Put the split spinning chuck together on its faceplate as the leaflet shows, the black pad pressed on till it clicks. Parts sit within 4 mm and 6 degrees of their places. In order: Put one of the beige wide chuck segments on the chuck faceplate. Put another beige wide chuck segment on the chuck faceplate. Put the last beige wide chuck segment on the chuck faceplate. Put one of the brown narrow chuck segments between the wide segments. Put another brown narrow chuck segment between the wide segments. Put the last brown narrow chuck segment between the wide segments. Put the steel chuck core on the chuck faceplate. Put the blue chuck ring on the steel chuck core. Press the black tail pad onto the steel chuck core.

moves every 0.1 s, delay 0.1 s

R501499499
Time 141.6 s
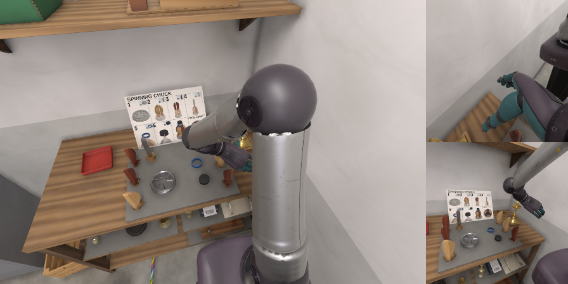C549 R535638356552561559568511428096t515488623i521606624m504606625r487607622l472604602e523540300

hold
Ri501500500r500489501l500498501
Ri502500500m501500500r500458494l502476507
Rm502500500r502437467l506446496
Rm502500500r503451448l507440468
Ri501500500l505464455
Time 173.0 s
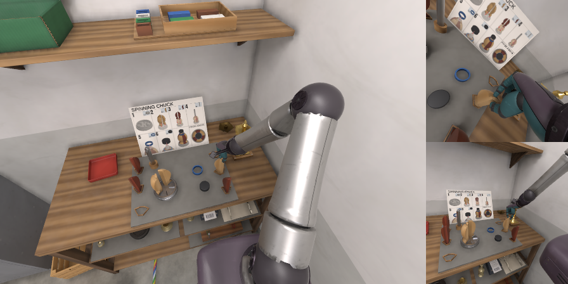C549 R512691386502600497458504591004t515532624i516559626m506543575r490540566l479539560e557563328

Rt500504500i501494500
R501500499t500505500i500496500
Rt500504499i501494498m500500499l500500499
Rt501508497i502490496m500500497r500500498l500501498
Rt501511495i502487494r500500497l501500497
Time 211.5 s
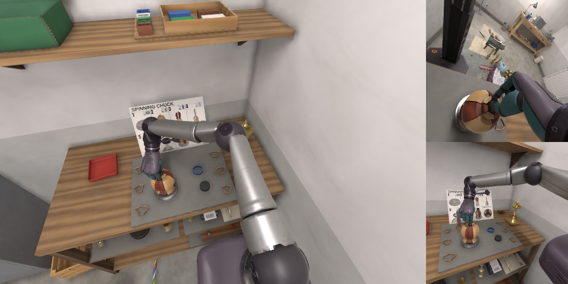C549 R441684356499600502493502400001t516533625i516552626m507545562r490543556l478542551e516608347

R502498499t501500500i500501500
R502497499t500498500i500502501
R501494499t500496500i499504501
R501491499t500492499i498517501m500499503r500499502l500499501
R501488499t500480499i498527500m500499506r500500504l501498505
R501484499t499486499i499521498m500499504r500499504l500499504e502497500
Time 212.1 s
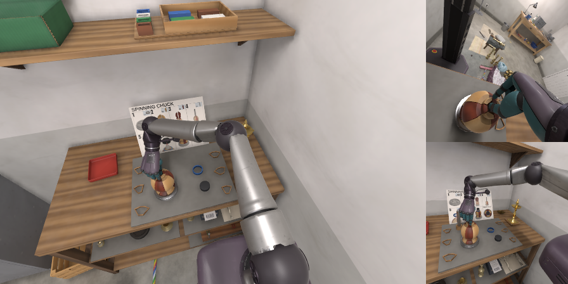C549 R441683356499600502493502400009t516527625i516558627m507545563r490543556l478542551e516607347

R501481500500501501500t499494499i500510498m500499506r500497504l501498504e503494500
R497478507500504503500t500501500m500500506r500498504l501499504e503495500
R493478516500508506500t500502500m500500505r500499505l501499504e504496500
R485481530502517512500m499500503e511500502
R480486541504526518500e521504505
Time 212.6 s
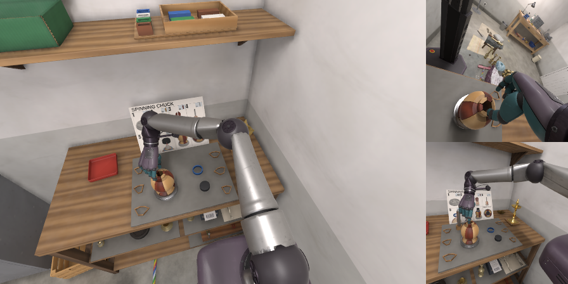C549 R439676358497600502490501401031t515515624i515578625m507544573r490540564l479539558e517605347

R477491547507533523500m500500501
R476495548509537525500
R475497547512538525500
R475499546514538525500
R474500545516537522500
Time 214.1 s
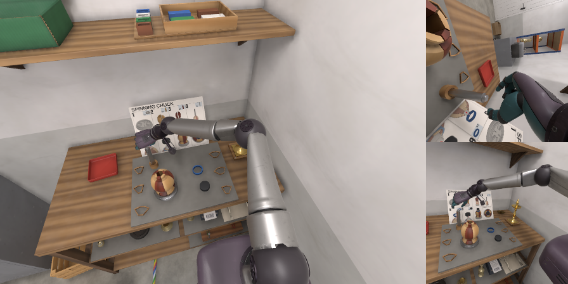C549 R417677398467578553415500448030t515516624i515578625m506544574r490540566l479539559e531607349

hold
R502509499t500505500i500495500
R502519500
R503526500i500495500
R502526500501500499500t500504500i500495500
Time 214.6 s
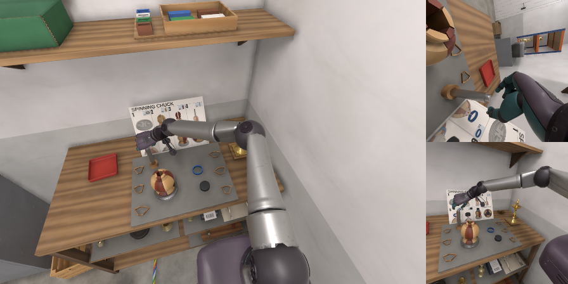C549 R417680398467578554415500448024t515520624i515574625m506544574r490540566l479539559e531609349

R502518499
Rt500503500i500495500
R501503499500500500500t500504500i500496500
Ri500495500
Rt500504500i500495500
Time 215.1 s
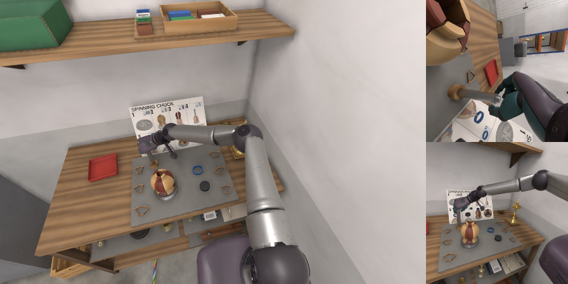C549 R417686398467578554415501448016t515525624i515567625m506544574r490540566l479539559e530613350

Rt499504500i500495500
Rt500504500i500499500
Rt500506499i501493498m500500499
Rt501513496i502485495m500500497r500500497l500501498
Rt502519494i504479493l501500497
Rm500500497r500500497l501500497
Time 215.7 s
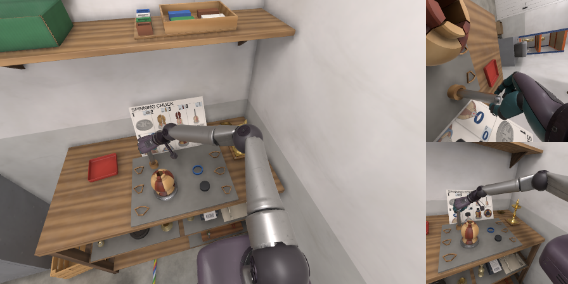C549 R417687398467578554415500448011t515528624i515564625m507544573r490540565l479539559e530614350

Rt502519494i503480493m500500497r500500497l501500498
Rm500500497r500500497l500500498
Rm500500497r500500497l500500498
hold
Rm500500497r500501497l500501498
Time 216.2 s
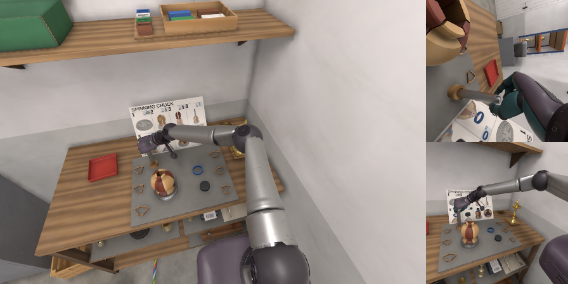C549 R417687398467578554415500448010t516528624i515563625m507544568r490540560l479539554e530614350

R501498499
R501492499m500500497l500501498
R501486499
R501480499m500501498r499501499l500501499
R501474499
R502472498
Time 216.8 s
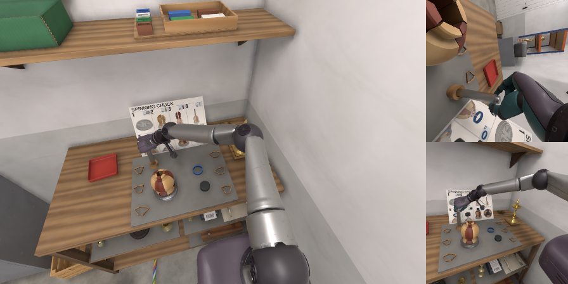C549 R417685398468578554415501448011t517528624i515563625m507544564r490541557l478541551e530612349

R503469496r500502499l500501500
R505463493500502500500
R507454488500505500500
R511444480500508501500
R515438473500510501500t499520493
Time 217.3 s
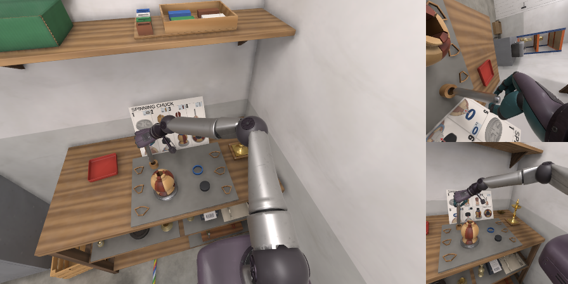C549 R418673397468578554414501449011t517528624i515563625m507545563r490543556l478542551e532602348

R519435467500513500500
R522436464500514500500
R524441458500516500500
R527448453500516500500
R530462448500515500500
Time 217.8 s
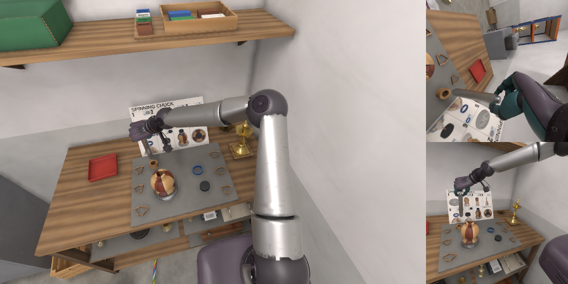C549 R424650385477578559407500463011t516528624i515563625m507545563r490543556l478542551e535570336

R533476447500514500500
R532491450500511500500
R529500457500509500500
R523504466500506500500
R517504475500504500500
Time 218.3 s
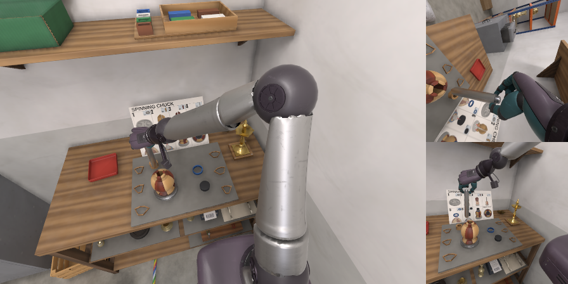C549 R435642367487578562402500480011t516528624i515563625m507545563r490543556l478542551e530545311

R511502484
hold
hold
hold
hold
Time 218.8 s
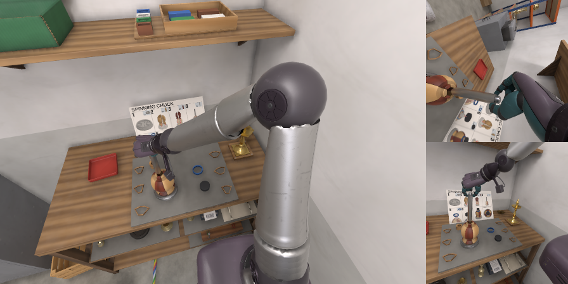C549 R440643361489578562401500483011t516528624i515563625m507545563r490543556l478542551e528541303

hold
R502499498
R503501499
R503503499
R503505500
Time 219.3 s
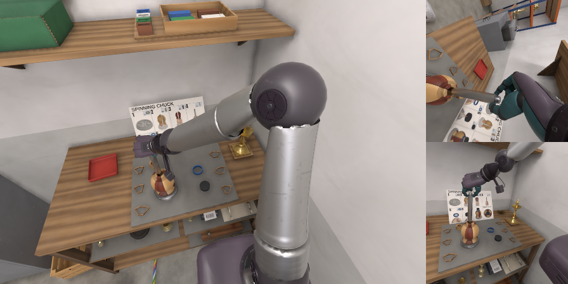C549 R440644361490578562401500483011t516528624i515563625m507545563r490543556l478542551e528541303

R503505499
R502505499
R502505498
R502505499
R502505499
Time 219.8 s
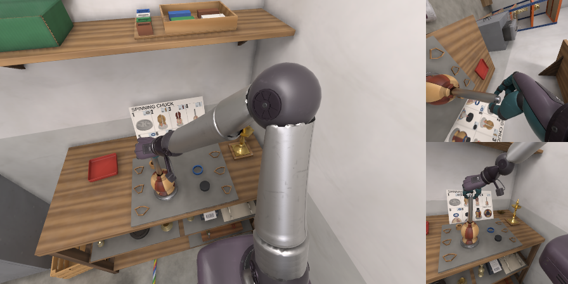C549 R440646361490578562401500483011t516528624i515563625m507545563r490543556l478542551e527542305

R502505499
R501505498
R501505498
hold
Rt499519494
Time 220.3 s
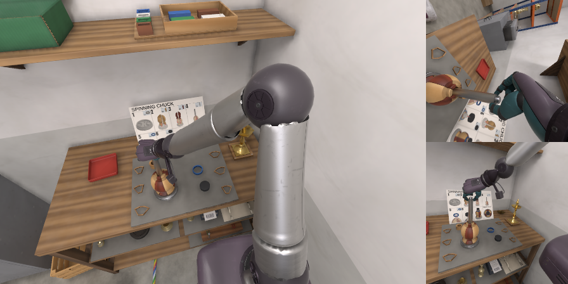C549 R440649361490578562401500483011t516528624i515563625m507545563r490543556l478542551e525543306

hold
hold
R501508498
R501520498
R501533498
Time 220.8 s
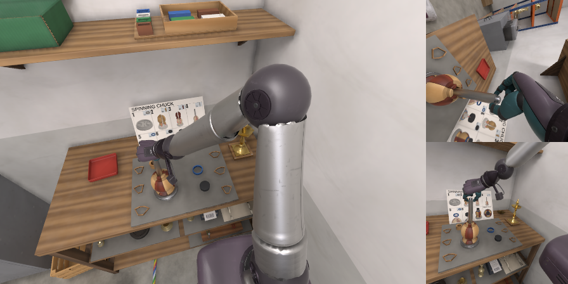C549 R440650361489578562401500483011t516528624i515563625m507545563r490543556l478542551e525543306

R501541498
R501545498
R501547498
R501547498
R501545498
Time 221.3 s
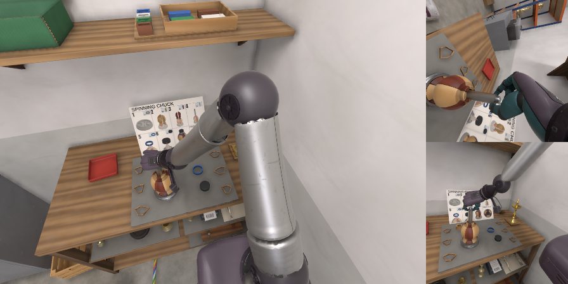C549 R440666361489578562401500483011t516528624i515563625m507545563r490543556l478542551e516550313

R501538498
R501529497
hold
R502507498
hold
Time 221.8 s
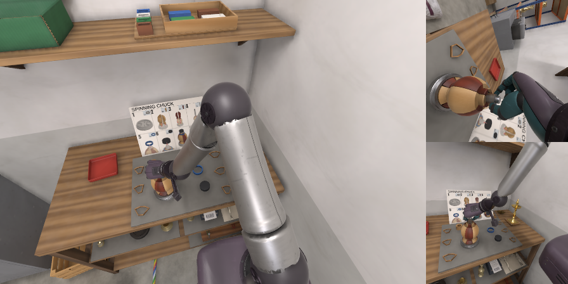C549 R440681360490578562401500483011t516528624i515563625m507545563r490543556l478542551e508559320

hold
hold
R501499499t500515496i503485495
Rt500505499i501495499
Rt500499500i500501500
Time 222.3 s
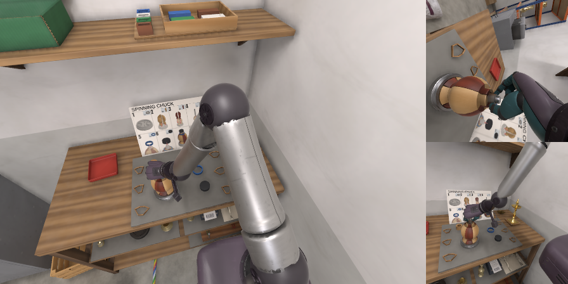C549 R440681361489578562401500483011t515528624i516563625m507545563r490543556l478542551e507559321

R501498498t500497500i499503500
R501497498t500495500i499505500
R501495499t500484500i500517500m500498503r500498504l501498503
R502492499t500475500i500527500m500500506r500499503l500499503
R502489499t500478500i500523500m499500507r500498506l500498505
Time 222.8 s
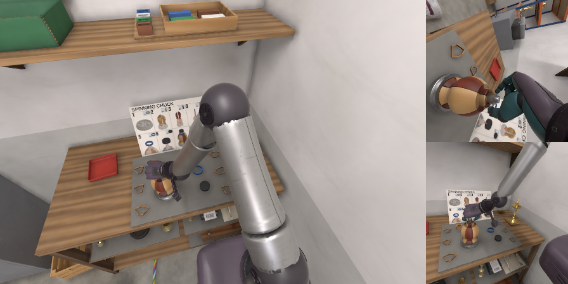C549 R440681361489578562401500483029t515516625i515577626m507544565r490542558l478541553e507559321

R502484499m499500506r500499504l500499503
R502480499t500496500m500499505r500500504
R505476502500501500500r500500502l501500502
R512475507m500500502r500500502
R526478518500503500500r500500502
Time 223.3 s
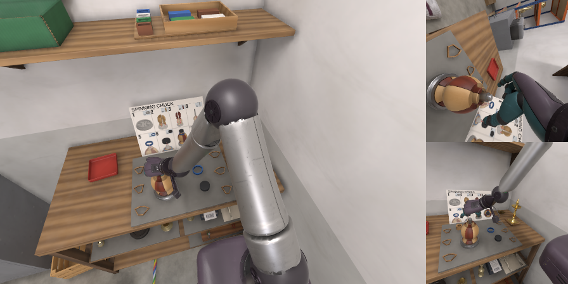C549 R440674361490578562401500483055t515499625i515595626m506543574r490541564l478539557e510555318

R542485528500505500500r500500502l500500502
R554500537500507500500r500499501
R559516541500509500500
R556535539500510500500
R550551536500511500500
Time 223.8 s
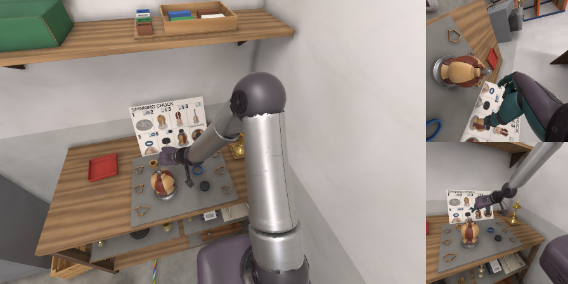C549 R457673373495578563400500491055t515499625i515595626m506544574r490540566l478539560e522553320

R544562531501511500500
R540567527501511500500
R536567524501510500500
R532563520500509500500
R527556517500507500500
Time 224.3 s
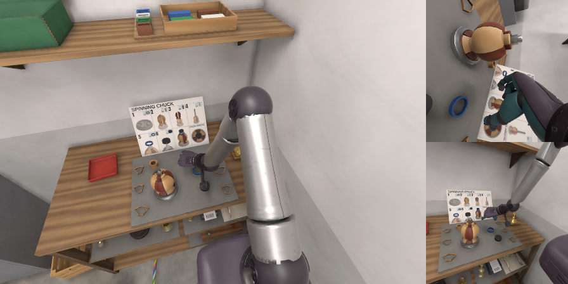C549 R473696385503578563400500505055t515499625i515595626m506544574r490540566l478539560e523569334

R522548513500505500500
R515538508
R509529504
R504518501
hold
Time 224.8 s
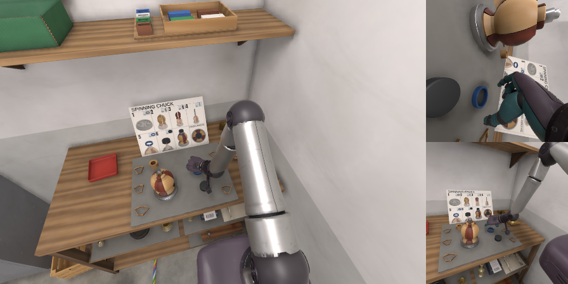C549 R480713389507578562401500511055t515499625i515595626m506544574r490540566l478539560e523585343

hold
hold
hold
R501508500t500504500i500497500
R500516500
R500522500i500497500
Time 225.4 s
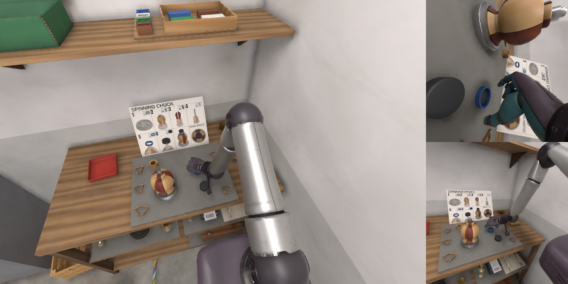C549 R480715389507578563401500511054t515500625i515594626m506544574r490540566l478539560e523588344

R500521500t499503500i500497500
R500515499t499503500
Rt500503500i500497500
Rt500503500i500497500
R501500499t500503500
